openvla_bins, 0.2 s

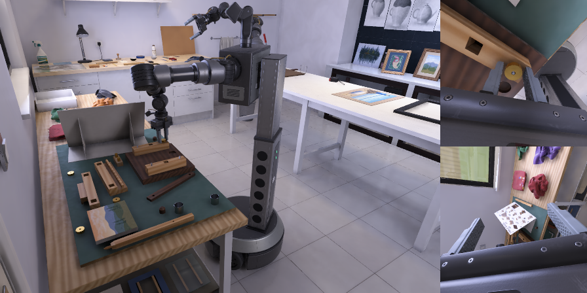R -209 -774 1938, -81 58 -8, 24 46 85, 110. L -308 -39 1557, -2 90 44, 62 -33 71, 35. Base. Camera 736, 1 -90 -43

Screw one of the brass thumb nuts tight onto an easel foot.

128 128 128 128 128 128 255 128 128 128 129 56 92 82 128 128 128
